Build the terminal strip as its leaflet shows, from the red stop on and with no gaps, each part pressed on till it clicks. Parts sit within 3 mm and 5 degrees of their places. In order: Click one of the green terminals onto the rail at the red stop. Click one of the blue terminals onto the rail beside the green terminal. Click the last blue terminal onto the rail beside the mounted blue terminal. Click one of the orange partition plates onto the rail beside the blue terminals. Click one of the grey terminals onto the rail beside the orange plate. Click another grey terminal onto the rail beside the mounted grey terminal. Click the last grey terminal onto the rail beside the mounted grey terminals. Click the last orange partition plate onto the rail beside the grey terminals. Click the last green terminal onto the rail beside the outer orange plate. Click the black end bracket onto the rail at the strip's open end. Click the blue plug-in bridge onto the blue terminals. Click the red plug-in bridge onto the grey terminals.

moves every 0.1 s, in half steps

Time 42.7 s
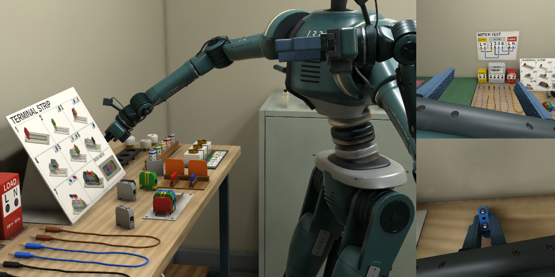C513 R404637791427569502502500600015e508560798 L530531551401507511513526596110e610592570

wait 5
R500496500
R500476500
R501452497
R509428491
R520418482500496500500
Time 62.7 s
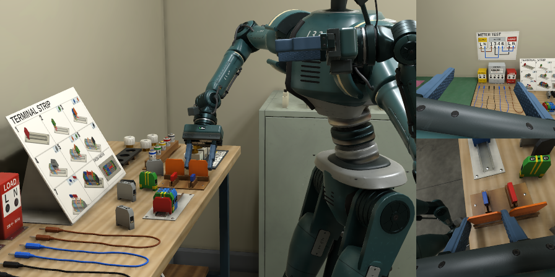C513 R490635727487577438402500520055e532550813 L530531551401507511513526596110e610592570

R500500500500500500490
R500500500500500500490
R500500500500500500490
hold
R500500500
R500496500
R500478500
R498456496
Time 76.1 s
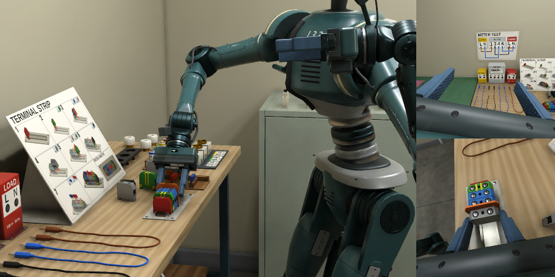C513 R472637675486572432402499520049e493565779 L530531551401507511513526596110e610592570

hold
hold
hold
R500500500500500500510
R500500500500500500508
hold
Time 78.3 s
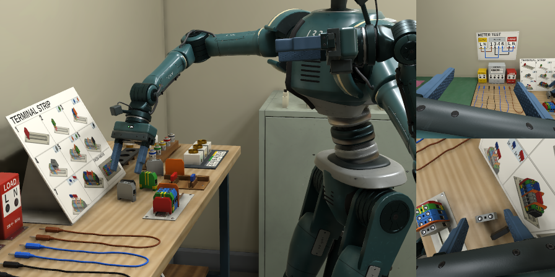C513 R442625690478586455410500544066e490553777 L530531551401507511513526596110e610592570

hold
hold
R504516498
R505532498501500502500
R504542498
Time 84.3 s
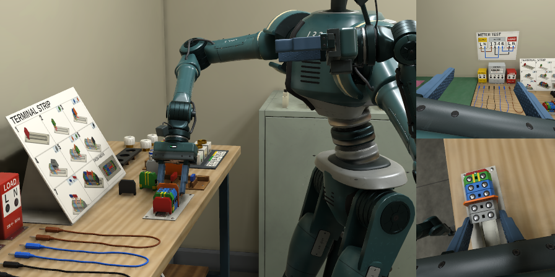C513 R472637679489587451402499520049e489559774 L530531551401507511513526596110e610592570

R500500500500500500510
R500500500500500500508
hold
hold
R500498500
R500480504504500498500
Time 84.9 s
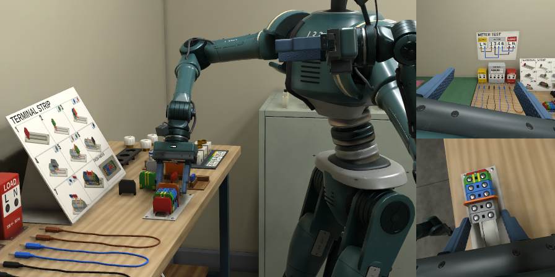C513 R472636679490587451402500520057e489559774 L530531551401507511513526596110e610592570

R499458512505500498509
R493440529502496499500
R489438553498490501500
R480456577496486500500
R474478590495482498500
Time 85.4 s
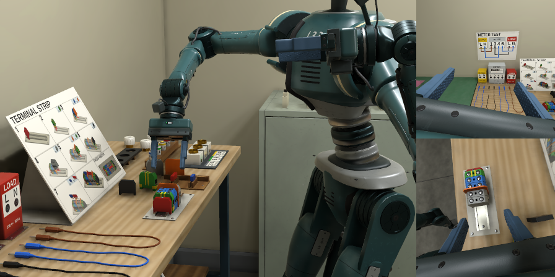C513 R470624690493587451401500514066e495551785 L530531551401507511513526596110e610592570

R472492595496480500500
R473496597496478500500
R474500599496478500500
R471502598494478501500
R473506597494478501500
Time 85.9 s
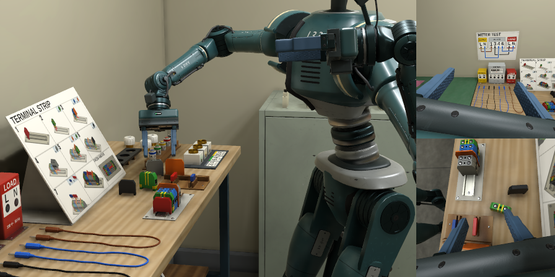C513 R462622719505584445400501493066e509552800 L530531551401507511513526596110e610592570

R473506597496478500500
R474508595496478500500
R476510589496480500500
R482508572497484499500
R487506550497490499500e497494499
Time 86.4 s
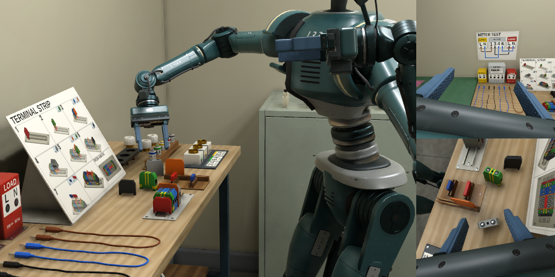C513 R457624741514581444403502477066e513553803 L530531551401507511513526596110e610592570

R494504525e497492499
R497500508500498500500e497498497
Re500500500 L500500500
hold
hold
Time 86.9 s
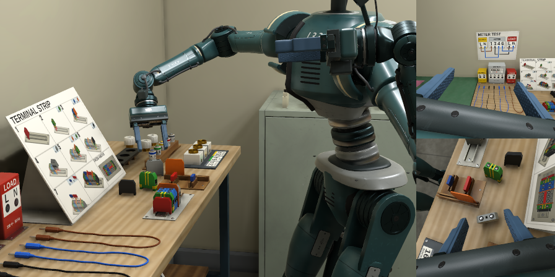C513 R456624744516581443403502475066e512552802 L530532551401507511513526596110e610593570

R501516497499500503500
R502534495497498503500
R503546497
R501548497
R502544499
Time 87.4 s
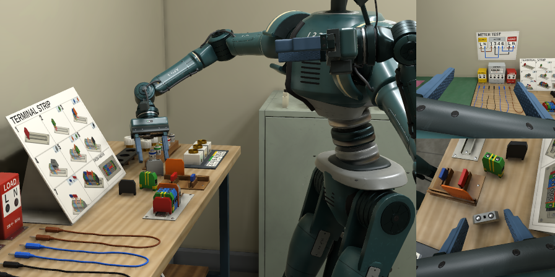C513 R457634743516580442403500474066e510555801 L530532551401507511513526596110e610593570

R500534500
R500520500
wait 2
R501500502500500500460
R500500500500500500460
R500500500500500500460
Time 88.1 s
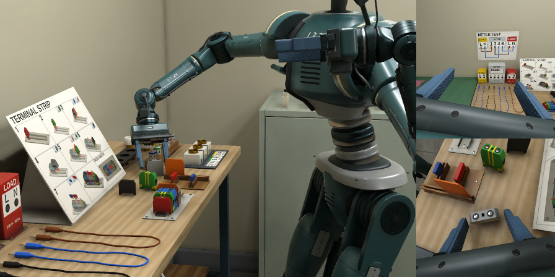C513 R457638743515580442403500474066e509557800 L530532551401507511513526596110e610593570

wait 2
R500500500500500500460
R500500500500500500460
R500500500500500500490
R500500500500500500490
R500500500500500500490
R500496500
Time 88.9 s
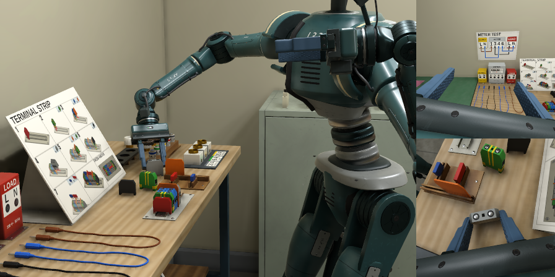C513 R457638743515580442403500474049e509557800 L530532551401507511513526596110e610593570

R500478500
R500454500
R502430495500502500500
R506418484499504498500
R515436454497510499500
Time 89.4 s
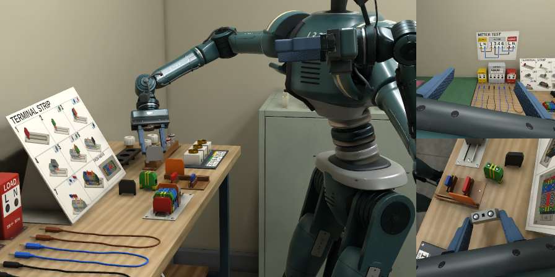C513 R457627742515580442403500475049e513553803 L530532551401507511513526596110e610593570

R521462425498516501500
R527484409500520500500
R530494406500522500500
R531500403497524499500e484496489
R529500404497524499500e474494481
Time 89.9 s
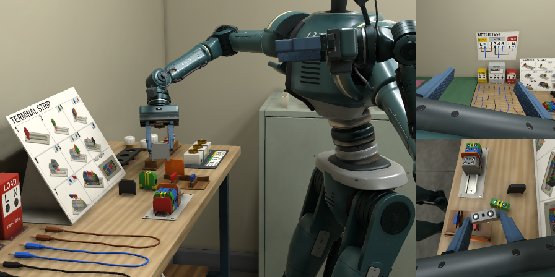C513 R463619721505580441400500491049e512551803 L530532551401507511513526596110e610592570

R529498404500522500500
R530500406500522500500
R531500407497524499500
R530502410497522499500
R522516427499518498500
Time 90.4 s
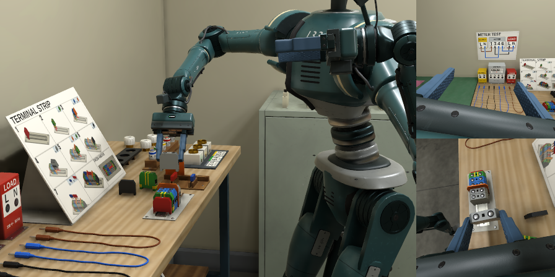C513 R472620693491580440401499514049e501552793 L530532551401507511513526596110e610592570

R515532445499512498500e463512455
R507544466499508498500
R500550480500504500500
R498550490
R498542495
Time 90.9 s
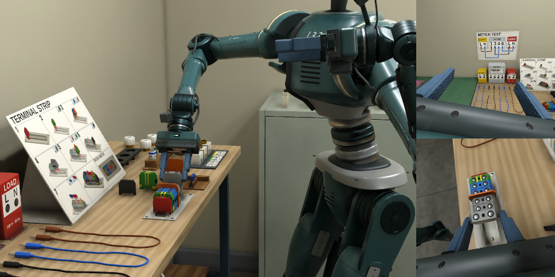C513 R474631684488580441402500520049e495557784 L530532551401507511513526596110e610592570

R499524498
R500508500
hold
R500500500
hold
R499502498
R498504496503500501500
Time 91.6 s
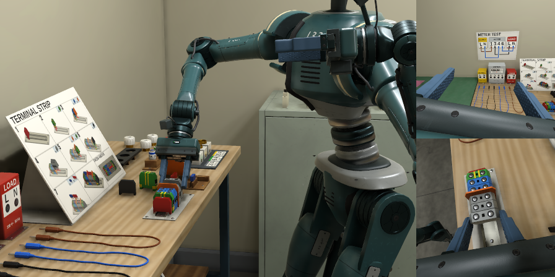C513 R473635683487580441402500520049e494559783 L530532551401507511513526596110e610592570

R498508496
R499510498
R500512500
R501512502
R500510500
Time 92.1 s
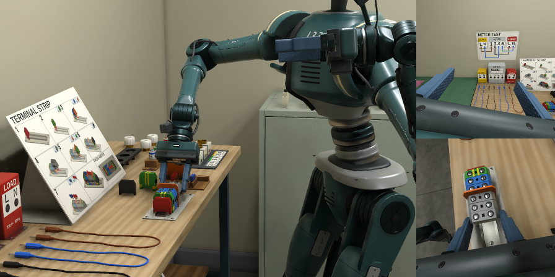C513 R473637683487580442402499520049e494560782 L530532551401507511513526596110e610592570

R500516500502502499500
R500520500504502498500
R500524500
R500530500505500498500
R498534501
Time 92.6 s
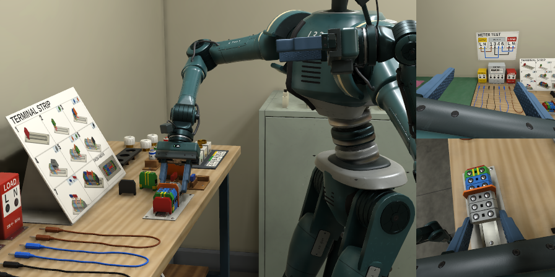C513 R473637683487580442402499521049e494561781 L531531551401507511513526596110e610593570

R498538501
R497502499500500500500
R498504501504500498500
hold
hold
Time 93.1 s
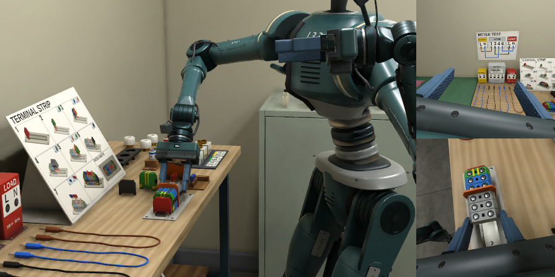C513 R473637683487580442402499520049e494561782 L530532551401507511513526596110e610593570

hold
hold
R500500500500500500500
hold
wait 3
R500500500500500500510
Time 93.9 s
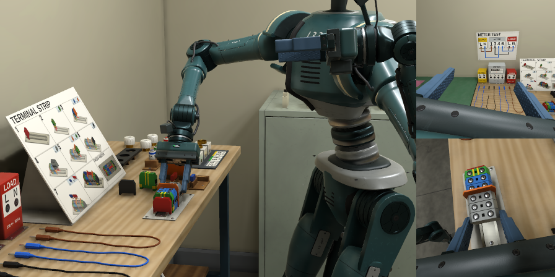C513 R473637683487580442402499520049e494561782 L530532551401507511513526596110e610592570

R500500500500500500508
hold
hold
R499490503504500498500
R501468506507500497500
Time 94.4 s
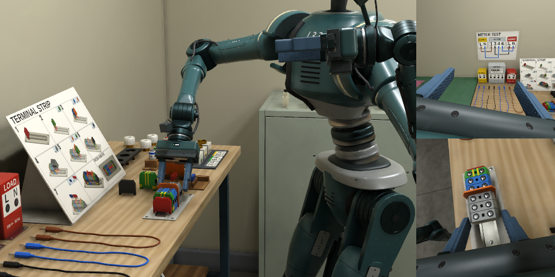C513 R473635683487581443402499521057e494560782 L530532551401507511513526596110e610592570

R500448520504500498511
R501436546
R498444573496500502500
R497462591494500501500
R495482603494500501500
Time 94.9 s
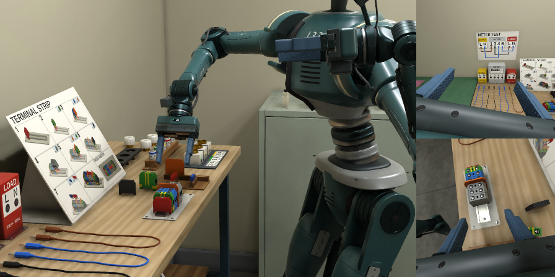C513 R473623698487580442402499521068e505553796 L530532551401507511513526596110e610592570

R494494605496500500500
R494500605496500500500
R494502604494500501500
R495504592
R496506570498500501500
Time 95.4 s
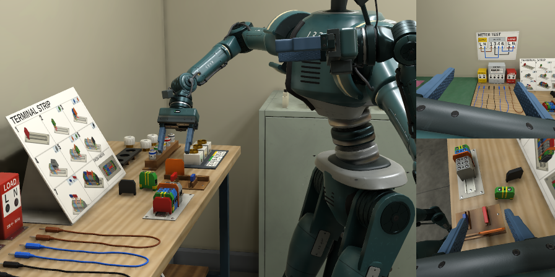C513 R472622725487577438402501521068e526550811 L530532551401507511513526596110e610592570

R497504543498500501500
R498502521
hold
hold
hold
R503516497
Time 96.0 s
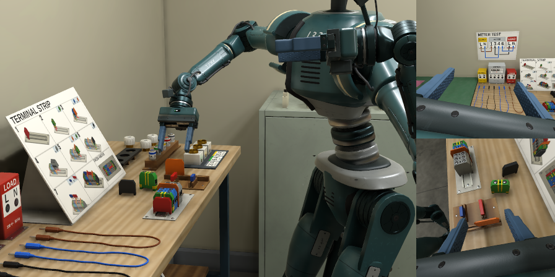C513 R472623731487576437402501521068e530549812 L530532551401507511513526596110e610592570

R505532496503498501500
R503544497
R502546499
R502540499
R500532500
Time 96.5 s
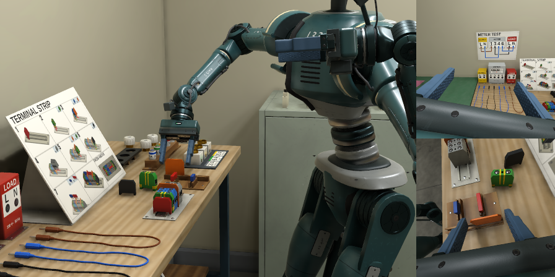C513 R472633730487577438402500520068e525551810 L530532551401507511513526596110e610592570

R500518500
hold
hold
R500500500500500500460
R500500500500500500460
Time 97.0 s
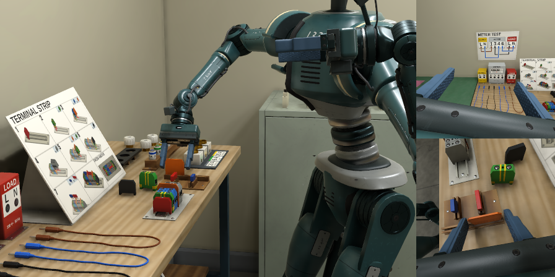C513 R472635730487577438402500520061e524552810 L530532551401507511513526596110e610592570

R500500500500500500460
R500500500500500500460
R500500500500500500490
R500500500500500500490
R500500500500500500490
hold
R500496500
R500478500
R500458496
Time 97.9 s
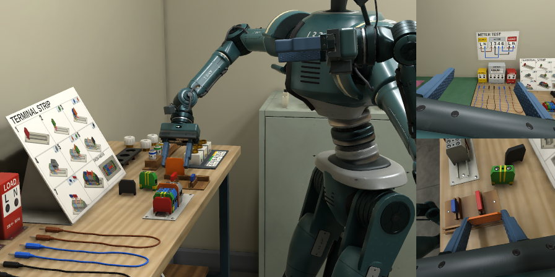C513 R472633730487577438402500520055e525552810 L530532551401507511513526596110e610592570

R502446475
R504448450498500501500
R503468424
R504488406496500500500e438504469
R505500399
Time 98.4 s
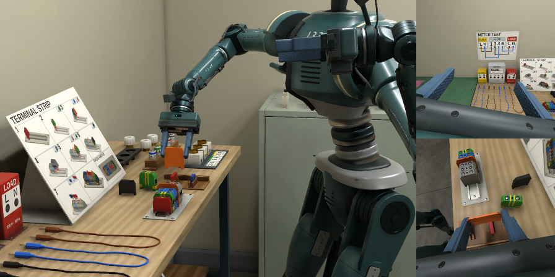C513 R473624715487576437402500520055e519551807 L530532551401507511513526596110e610592570

R506502401496500502500
R509504402496500500500
R506506405
R501518423497500499500e445518446
R499530444e457516453
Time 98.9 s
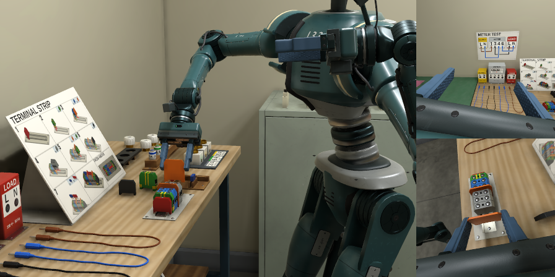C513 R474626690487575435402500520055e501555793 L530532551401507511513526596110e610592570

R500536465
R500536480
R499524492
hold
hold
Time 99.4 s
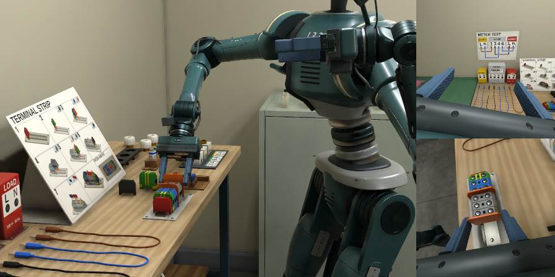C513 R474633685486574435402500520055e497559787 L530532551401507511513526596110e610593570

hold
R500500500
R499502498503500501500
R499506498
R499510498
R500512500
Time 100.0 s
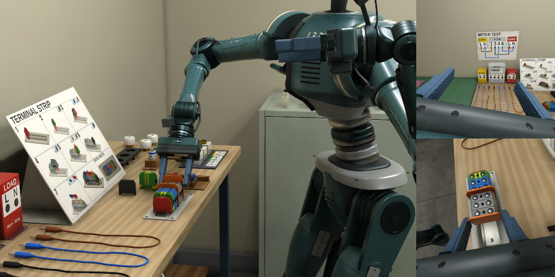C513 R474634685486575436402499520055e497560786 L530532551401507511513526596110e610593570

R500512500
R500512500502502499500
R501514502
R501518502504500498500
R501522502
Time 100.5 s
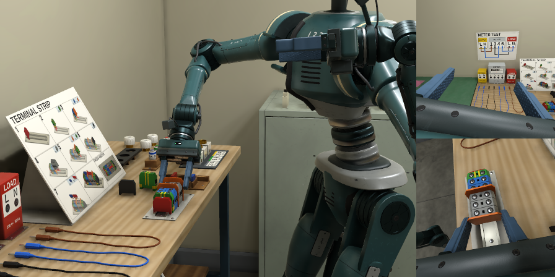C513 R474635684485575435402499521055e497561786 L530531551401507511513526596110e610593570

R501526502
R501532502505500498500
R501536502
R501542502
R497502499502500499500
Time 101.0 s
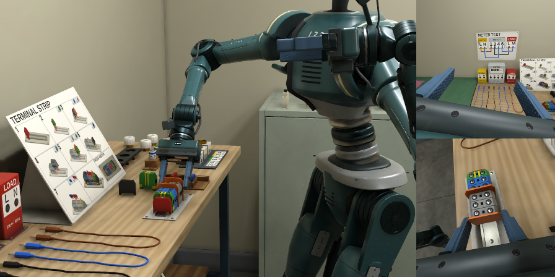C513 R473635684485574435402499521055e497561786 L531531551401507511513526596110e610593570

R498504501504500498500
hold
hold
hold
hold
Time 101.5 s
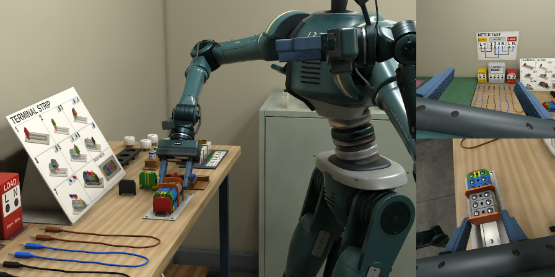C513 R473635684486575435402499521055e497562786 L530531551401507511513526596110e610593570

R500500500500500500500
hold
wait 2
R500500500500500500510
R500500500500500500508
hold
